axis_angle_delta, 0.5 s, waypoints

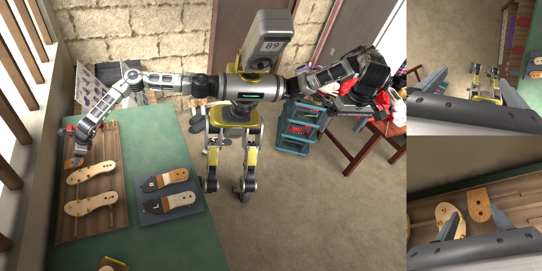R 249 -794 847, 12 -45 -88, -97 -25 0, 67. L 412 231 1230, 0 0 -100, 0 -100 0, 110. Base. Camera 983 -289 1787, -69 7 -72, 4 100 6

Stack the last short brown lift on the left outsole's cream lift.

right position: -1.0 -1.1 -1.1; rotation: -0.75 0.27 0.60 0.2
left position: 0.0 0.0 0.0
base: 0.0 0.0 0.0
